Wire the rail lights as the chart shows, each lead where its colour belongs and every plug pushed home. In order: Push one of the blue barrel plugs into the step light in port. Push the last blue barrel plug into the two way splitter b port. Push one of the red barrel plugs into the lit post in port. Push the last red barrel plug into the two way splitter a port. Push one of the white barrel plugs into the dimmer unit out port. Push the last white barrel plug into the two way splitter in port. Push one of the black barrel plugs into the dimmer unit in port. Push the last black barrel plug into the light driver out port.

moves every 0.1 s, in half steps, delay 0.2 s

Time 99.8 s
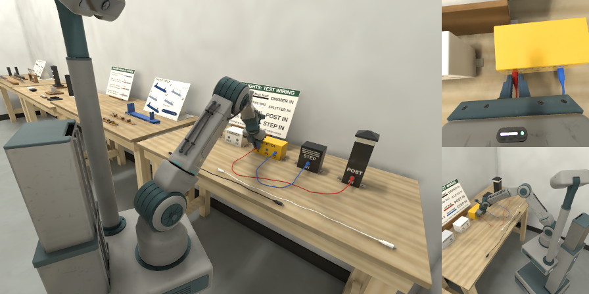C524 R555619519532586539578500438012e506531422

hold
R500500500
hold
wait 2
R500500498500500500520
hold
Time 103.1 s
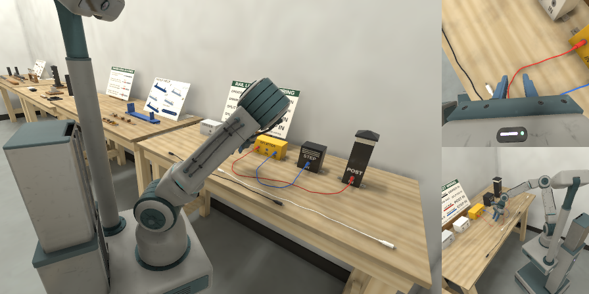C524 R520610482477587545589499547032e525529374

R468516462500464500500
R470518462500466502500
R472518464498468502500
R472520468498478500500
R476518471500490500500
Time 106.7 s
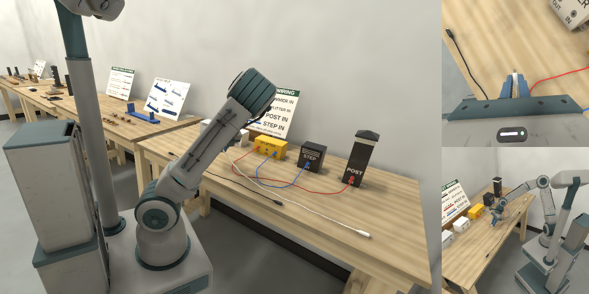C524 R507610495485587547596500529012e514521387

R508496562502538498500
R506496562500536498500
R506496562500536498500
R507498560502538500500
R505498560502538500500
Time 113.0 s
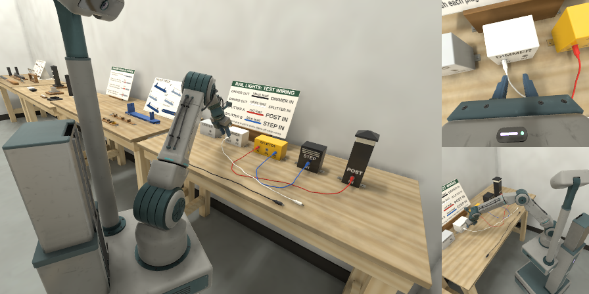C524 R515609533538586533566501425032e479527432

R557498407498538500500
R557500407500538500500
R555498407500538500500
R553498405498538500500
R553500407498538500500
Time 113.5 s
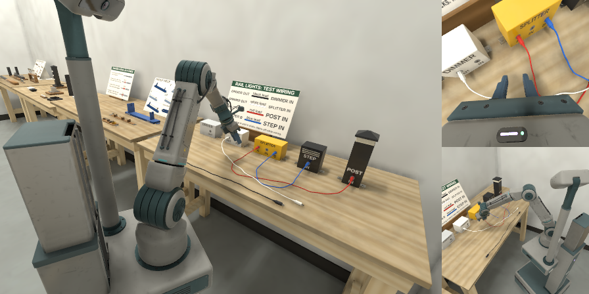C524 R530608508547586518535501406032e477518422

R553498407500538500500
R553498405500538500500
R553500405500538500500
R553500407498536500500
R553498407498536500500
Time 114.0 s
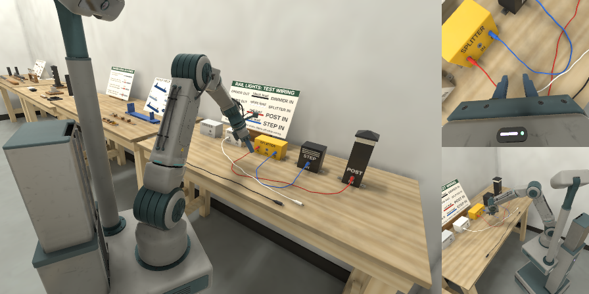C524 R544608482550587501500501400032e477514414

R551498405500538500500
R551498405500538500500
R551498407500538500500
R551498407500538500500
R551500407498538500500
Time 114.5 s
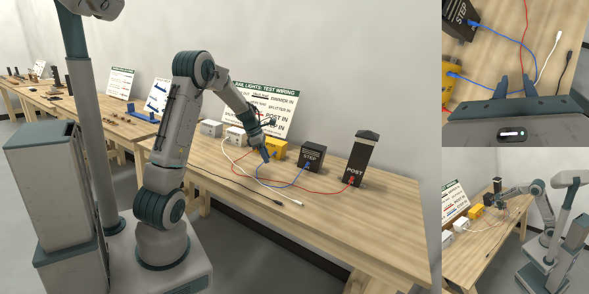C524 R558608456547587483466500406032e480512408

R551500407498538500500
R549502407500538500500
R547504407500536500500
R547508409500536500500
R543510417500532500500
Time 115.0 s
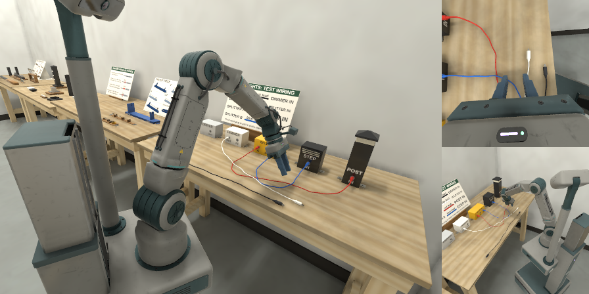C524 R571608431538587468435500424032e486513406

R536510436500522498500
R525508454498510498500
R513506477
R504502494500500500500
R500498500
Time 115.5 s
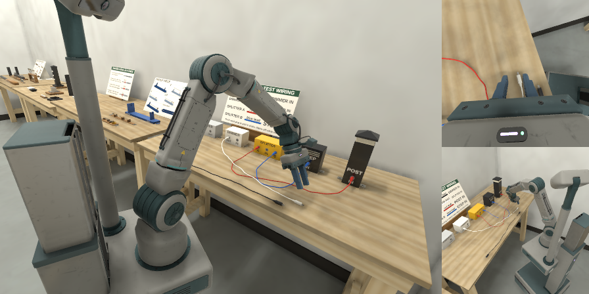C524 R579610415532586461423500436032e491515406

hold
hold
R498502500
R496514500500496500500
R492528500500490500500
R488542503500486500500
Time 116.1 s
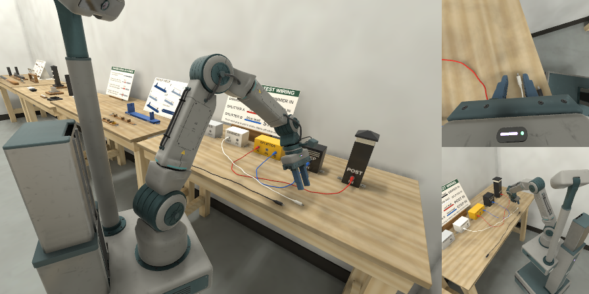C524 R579611415532587462424500435032e491515406

R488548503500484500500
R494548500500484500500e510506503
R498546496500488500500
R502536496
R502524496500498500500
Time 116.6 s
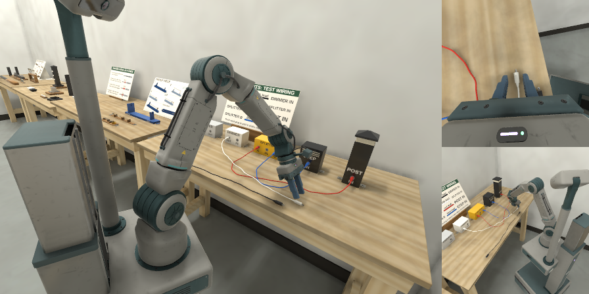C524 R577624415537586466433500426032e493516407

R502512496
hold
hold
R500498500500500500468
hold
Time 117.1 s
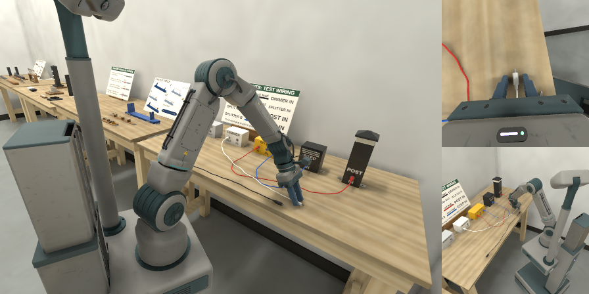C524 R577627415537586466433500425032e494517409

hold
hold
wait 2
R498478508500496500500
R497456516500488500500
R496442526500478500500
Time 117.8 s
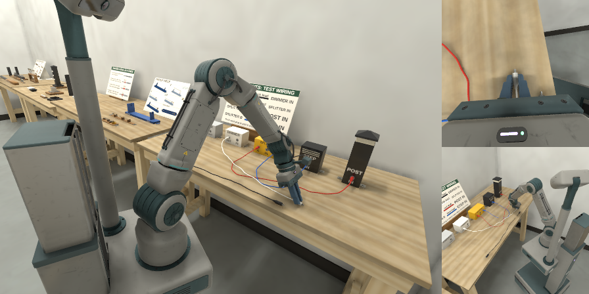C524 R577626415537586466434500425012e493516408

R494444538500468502500
R491454553500462502500
R490466563500462500500
R488478571500462500500
R486488573500462500500
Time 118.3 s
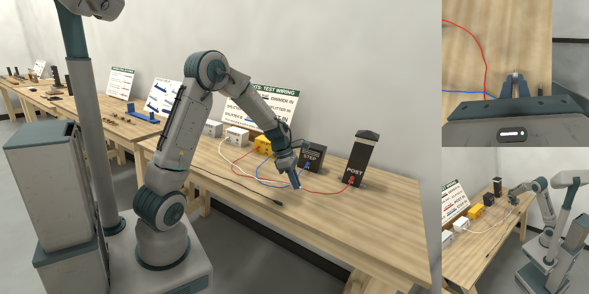C524 R575613425544587478456500410012e486511401

R484494573500462500500
R482496575502462500500
R482498575502462500500
R484498575500462500500
R484500575500462500500
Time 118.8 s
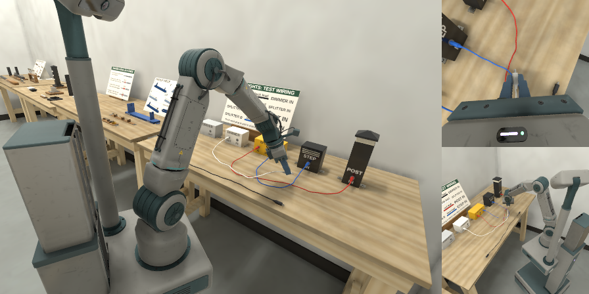C524 R572610445550587495490500401012e485511402

R482500575500462500500
R482498573500462500500
R482498573500462502500
R482500573500462502500
R482500575502462500500
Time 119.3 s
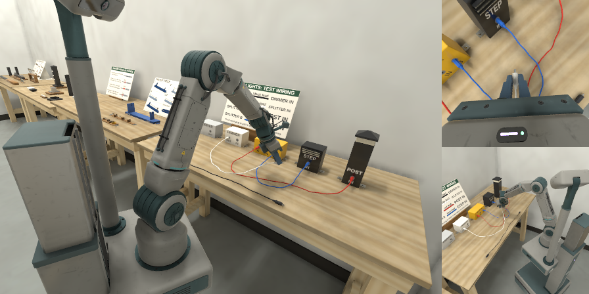C524 R567610468548587514529499404012e487513404

R482502573502462500500
R482502573500462500500
R482508573500462500500
R482516573500462500500
R484522569500462500500
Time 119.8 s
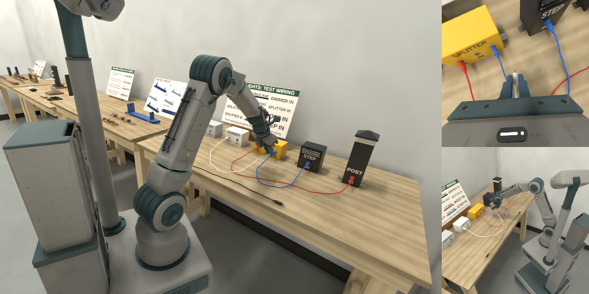C524 R562610488540587530561500421012e494516408

R486526565502464502500
R489528557502476502500
R494524542
R495514524
hold
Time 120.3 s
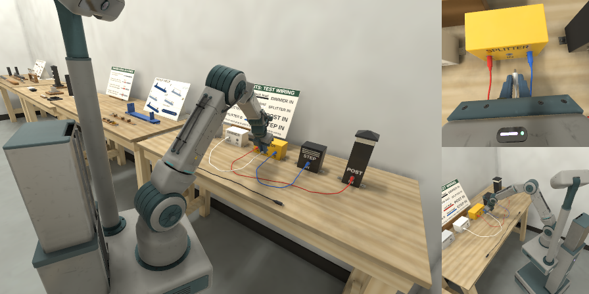C524 R559617503531587539578500438012e503524414

hold
hold
R506500504
R512502507
R513502511
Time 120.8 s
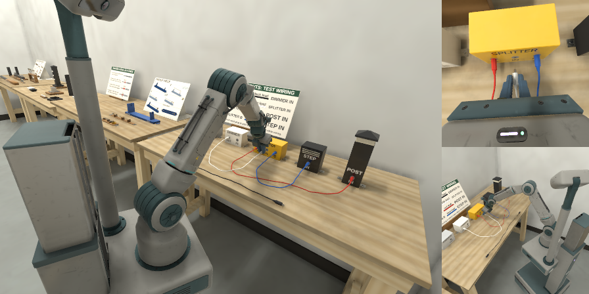C524 R559618505531587539578500438012e503525415

R513500511
R511500511
R513502511
R511500511
R509498510
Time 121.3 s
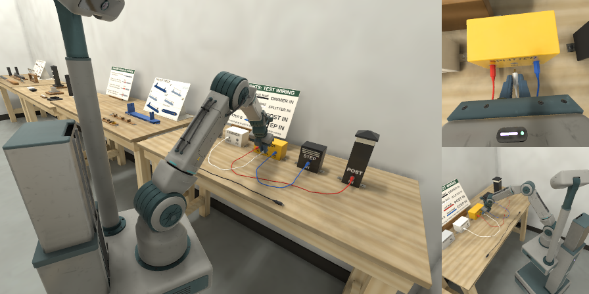C524 R563618509531587539578500438012e506528417

R507498510e510508503
R507500512e510510505
R511500511e508510508
R511500513e506510508
R513500515502500498500e506510508
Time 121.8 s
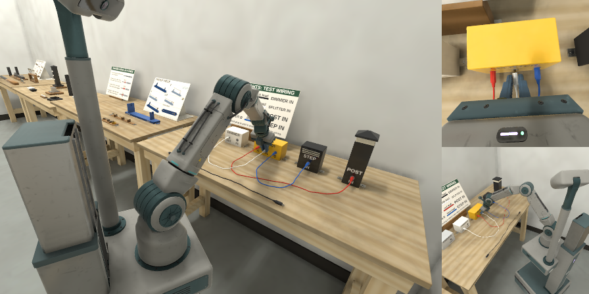C524 R564618511530587539578500438012e508530418

R515500517
hold
hold
R506498508
R504498502
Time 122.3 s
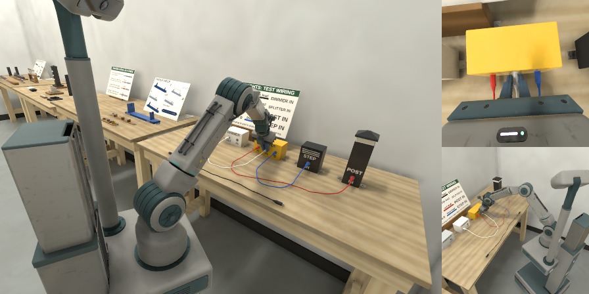C524 R565618512530588538578500438012e509531419

R500498498
R500498496
R498498496
hold
hold
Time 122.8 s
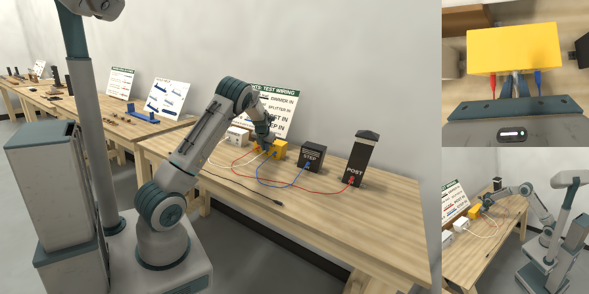C524 R565618512531586540578500438012e508530419

R500498498
hold
hold
hold
R500500500
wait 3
R500500498500500500520
hold
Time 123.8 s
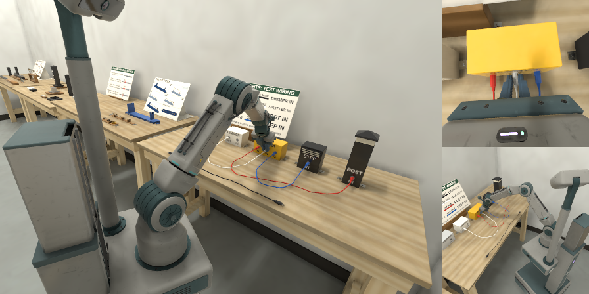C524 R565618512531587539578500438012e508530419

hold
hold
R498494498
R493480490
R487464479500502500500
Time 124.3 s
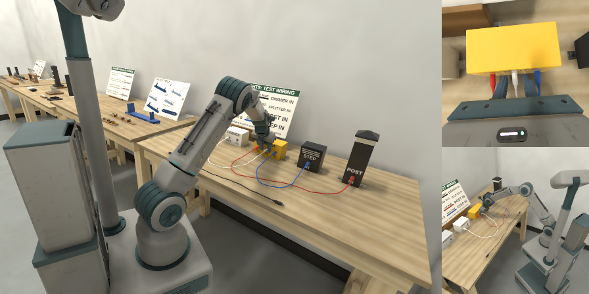C524 R565618512531587539578500438032e508530419

R478458465500510500500
R473460455500518500500
R479472445500526500500
R490484434500532500500
R494494432500536500500
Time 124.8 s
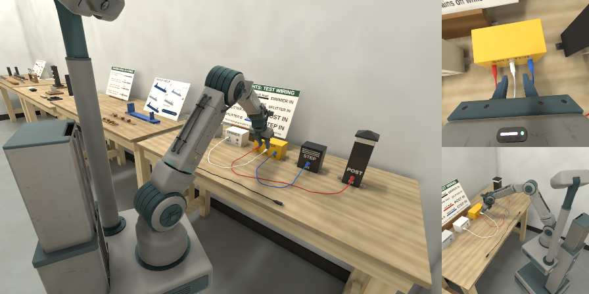C524 R560609502536586535570500429032e498520412

R496496430500536500500
R498498430498536500500
R500500428498536500500
R500502430500536500500
R500502430500536500500
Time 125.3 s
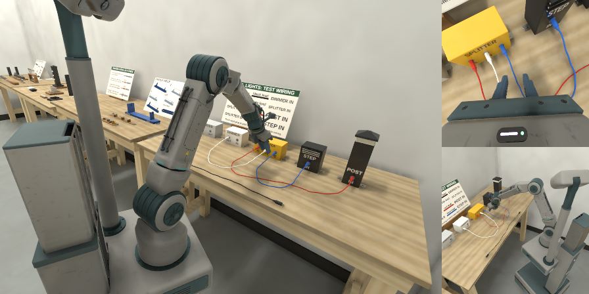C524 R559608483545587522543500410032e487514407

R500500430498536500500
R498500430498534500500
R498502428500534500500
R498502428500536500500
R498500430500536500500
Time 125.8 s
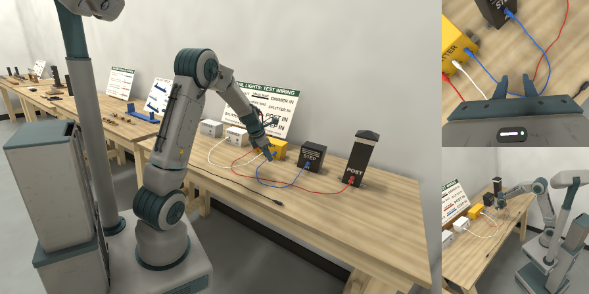C524 R558608463550587506511500401032e481510403

R496500430500536500500
R496502428500536500500
R496504430498536500500
R496506430498536500500
R496508430500534500500
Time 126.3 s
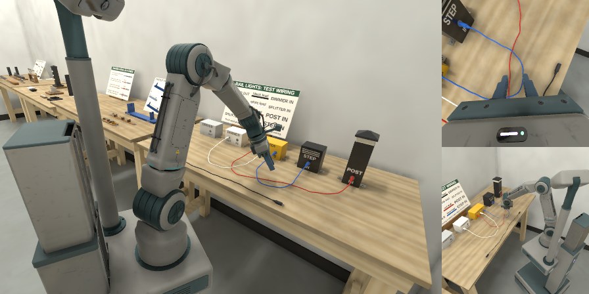C524 R557609442548587487474500403032e477508398

R496512430500534500500
R496516430500536500500
R496522434500536500500
R496524436498532500500
R497524446498522500500
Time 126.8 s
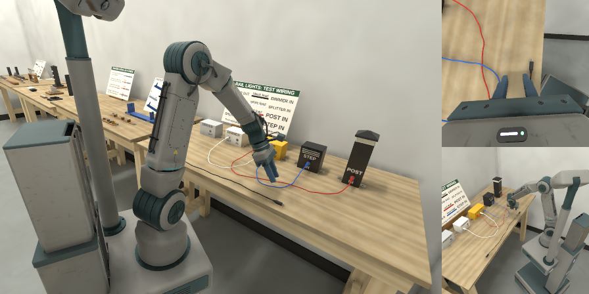C524 R556613425542587474446500416032e477508396

R496520458500512500500
R499510476
hold
hold
hold
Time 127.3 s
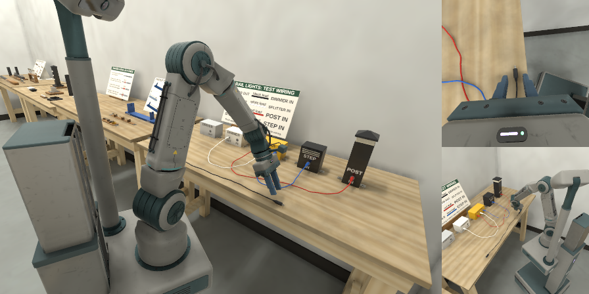C524 R555617416539587469438500422032e478508396

R504514498
R510528493
R514536491500498500500
R513538489
R510534491
R506524496
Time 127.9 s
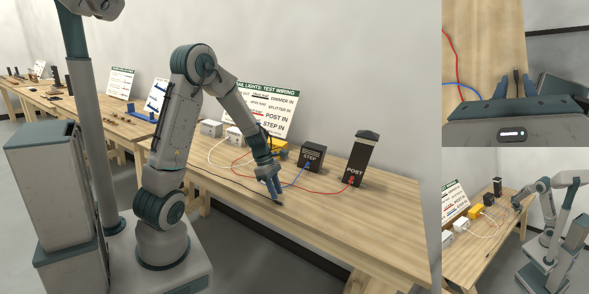C524 R557623415539587469438500421032e482510400

R502512498
hold
hold
R500498500500500500468
hold
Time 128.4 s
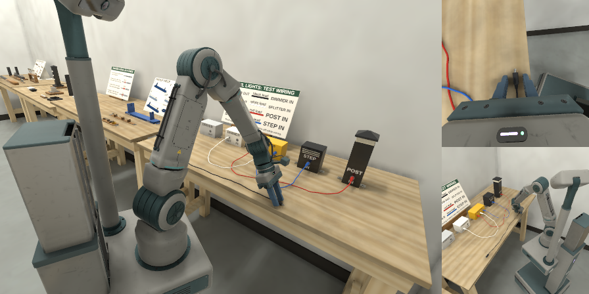C524 R558627414539587469438500421032e483511402

hold
hold
hold
hold
R498478506500496500500
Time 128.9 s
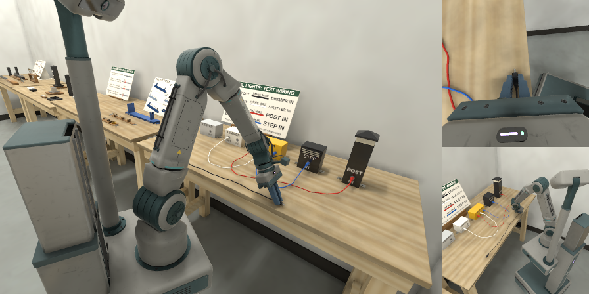C524 R558627414539587469438500421012e483511402

R495454516500492500500
R490438535500482500500
R485434553500470500500
R476448575500464500500
R471466590500462500500
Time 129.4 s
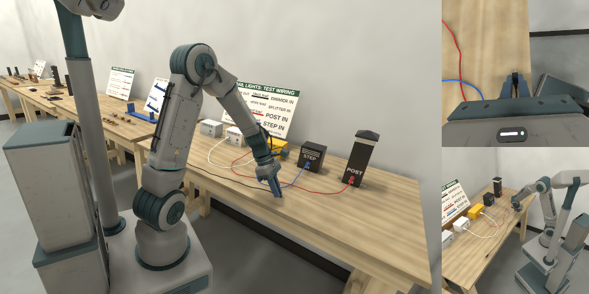C524 R557617419542587473447500415012e477507394

R470486600498462500500
R470494602500464500500
R468498602500464500500
R468498600500462500500
R468500600500462502500
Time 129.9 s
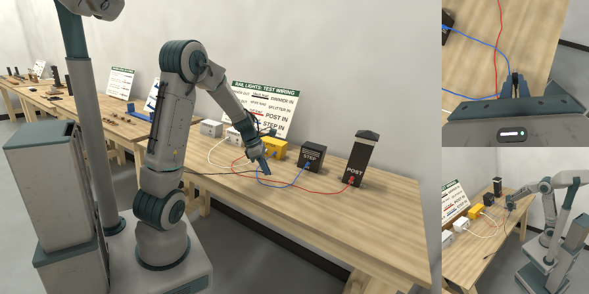C524 R549610445549586489479500402012e474507397

R468500600502462502500
R466498602502462500500
R466498600500462500500
R466500600500462500500
R466500600502462500500
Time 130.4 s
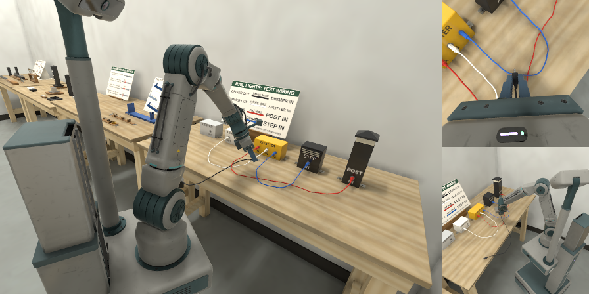C524 R539610475549587509518499402012e475510405

R464498600500462500500
R466498600500462500500
R466498600502464500500
R464500600502464500500
R466506600500462500500
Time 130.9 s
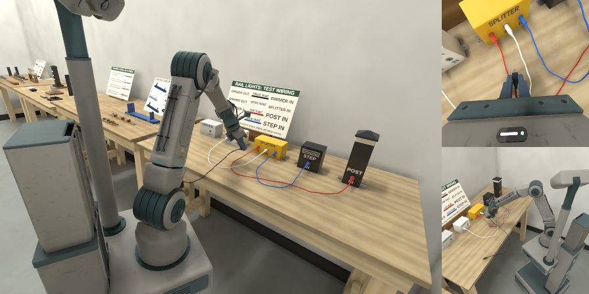C524 R530610502543587525551500414012e478515415

R470514598500462500500
R475524594500464502500
R479532585500468500500
R486534565502480500500
R492526543
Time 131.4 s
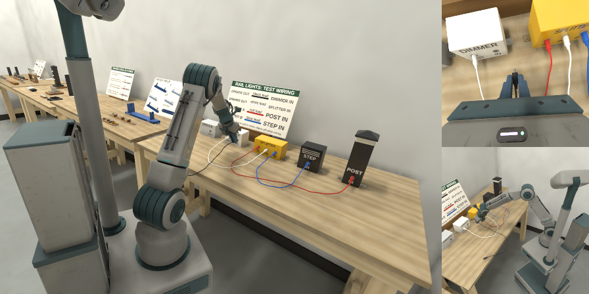C524 R523615528532587537576499435012e485526429

R497512520
hold
hold
hold
R506500506
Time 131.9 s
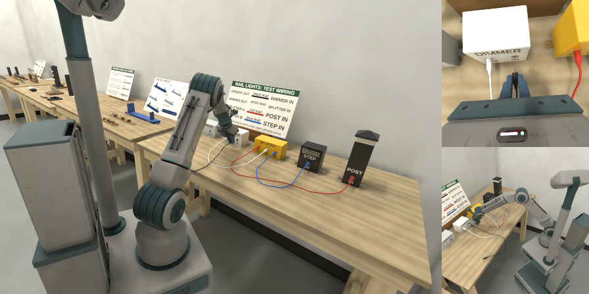C524 R521618534531587539578500438012e486530433

R511502509
R513504511
R513502511
R511500513
R511500511
